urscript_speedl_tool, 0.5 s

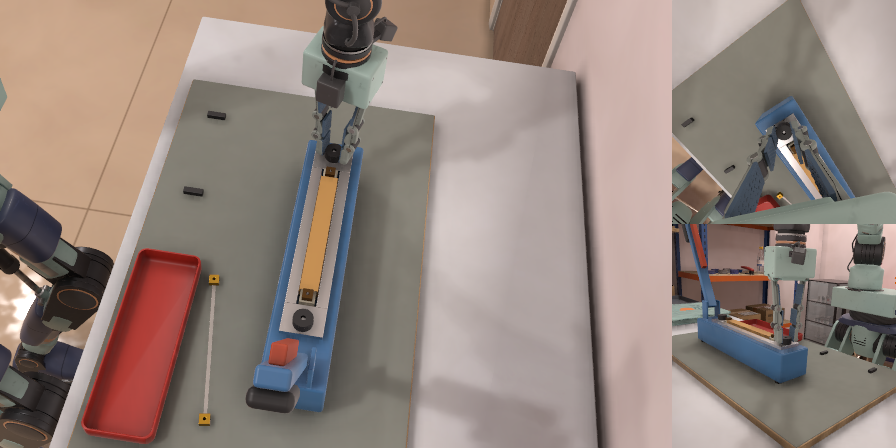R 61 862 745, -1 100 0, 90 1 -43, 24. Base. Camera 988, 6 82 57, 100 -7 0

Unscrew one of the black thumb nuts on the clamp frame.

speedl(in_tool([0.000, -0.002, -0.001, 0.01, 0.00, -2.05]), a=5)
rq_move(228)
set_base([0.000, 0.000, 0.000])
